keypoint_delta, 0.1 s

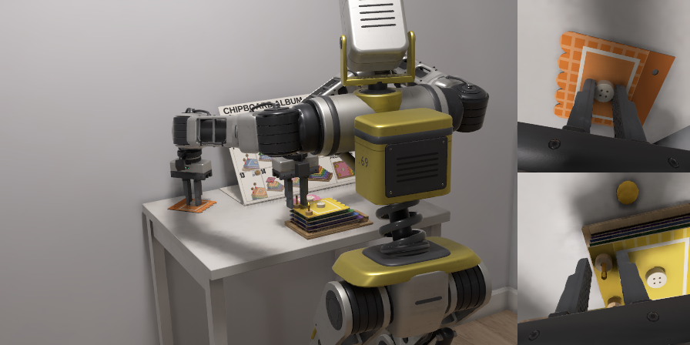R 66 583 1678, -1 100 0, 90 0 45, 29. L -223 637 1886, 0 100 0, -90 0 44, 20. Base. Camera 653, -2 29 96, 100 5 0

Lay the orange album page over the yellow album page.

R500499500 L500498500518500491482500509 B500500500
